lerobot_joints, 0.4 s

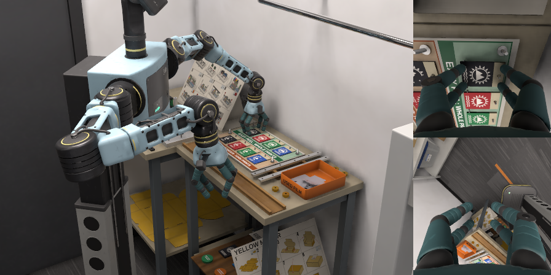R joints 91 88 -81 137 90 -90 -131, 364 -299 288, 17 0 -98, -98 0 -17, 30, tips 19 -23 131, 19 23 131, -19 23 131, -19 -23 131. L joints 39 84 -81 62 -72 51 16, 308 649 17, 0 0 -100, 71 71 0, 58, tips 19 38 131, 19 -36 131, -19 -36 131, -19 37 131. Torso joints 834. Base. Camera 636 -1456 1018, -22 87 -44, 97 24 -2
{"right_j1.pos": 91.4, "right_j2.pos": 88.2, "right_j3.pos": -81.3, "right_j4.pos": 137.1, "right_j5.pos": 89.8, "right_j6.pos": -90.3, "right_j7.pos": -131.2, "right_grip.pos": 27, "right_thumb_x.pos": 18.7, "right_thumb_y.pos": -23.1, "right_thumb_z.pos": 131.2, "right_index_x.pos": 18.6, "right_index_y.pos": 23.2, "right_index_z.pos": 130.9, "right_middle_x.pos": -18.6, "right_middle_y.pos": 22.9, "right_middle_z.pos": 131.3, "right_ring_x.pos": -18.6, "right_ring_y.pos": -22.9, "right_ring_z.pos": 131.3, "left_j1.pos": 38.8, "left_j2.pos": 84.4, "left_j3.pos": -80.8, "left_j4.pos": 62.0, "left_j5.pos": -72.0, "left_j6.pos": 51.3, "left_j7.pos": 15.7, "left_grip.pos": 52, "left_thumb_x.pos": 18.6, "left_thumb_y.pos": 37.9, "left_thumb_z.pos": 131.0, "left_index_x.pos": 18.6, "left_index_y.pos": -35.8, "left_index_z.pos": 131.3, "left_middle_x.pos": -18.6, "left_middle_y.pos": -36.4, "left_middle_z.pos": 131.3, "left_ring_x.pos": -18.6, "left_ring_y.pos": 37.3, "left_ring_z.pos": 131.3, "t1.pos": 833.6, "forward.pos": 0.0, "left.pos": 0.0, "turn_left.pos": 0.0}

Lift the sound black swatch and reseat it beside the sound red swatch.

{"right_j1.pos": 91.4, "right_j2.pos": 88.3, "right_j3.pos": -81.2, "right_j4.pos": 137.2, "right_j5.pos": 90.0, "right_j6.pos": -90.2, "right_j7.pos": -131.3, "right_grip.pos": 27, "right_thumb_x.pos": 18.7, "right_thumb_y.pos": -23.0, "right_thumb_z.pos": 131.1, "right_index_x.pos": 18.6, "right_index_y.pos": 23.9, "right_index_z.pos": 131.5, "right_middle_x.pos": -18.6, "right_middle_y.pos": 22.9, "right_middle_z.pos": 131.2, "right_ring_x.pos": -18.6, "right_ring_y.pos": -23.5, "right_ring_z.pos": 130.6, "left_j1.pos": 40.4, "left_j2.pos": 88.2, "left_j3.pos": -79.6, "left_j4.pos": 67.7, "left_j5.pos": -74.7, "left_j6.pos": 53.5, "left_j7.pos": 17.5, "left_grip.pos": 38, "left_thumb_x.pos": 18.3, "left_thumb_y.pos": 30.9, "left_thumb_z.pos": 130.4, "left_index_x.pos": 18.6, "left_index_y.pos": -24.6, "left_index_z.pos": 129.4, "left_middle_x.pos": -18.6, "left_middle_y.pos": -25.1, "left_middle_z.pos": 129.4, "left_ring_x.pos": -18.6, "left_ring_y.pos": 24.8, "left_ring_z.pos": 129.7, "t1.pos": 833.5, "forward.pos": 0.1, "left.pos": 0.2, "turn_left.pos": 0.0}
